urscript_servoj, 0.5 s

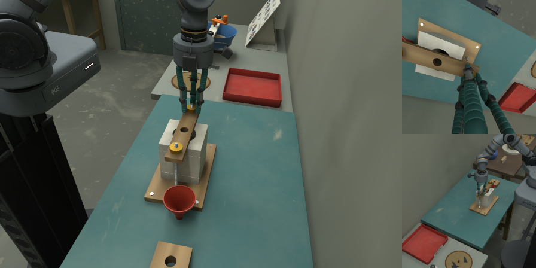R joints 42 -91 38 105 -11 43 148, 420 178 183, 0 0 -100, -94 35 0, 29. Torso joints 860. Base. Camera 612 -463 628, -19 75 -63, 96 28 5
servoj([0.7333, -1.5932, 0.6615, 1.8291, -0.1945, 0.7561, 2.5915])
rq_move(197)
set_torso([0.860])
set_base([0.000, 0.000, 0.0000])

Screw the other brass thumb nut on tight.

servoj([0.7853, -1.6449, 0.6795, 1.7880, -0.2021, 0.7805, 3.0090])
rq_move(169)
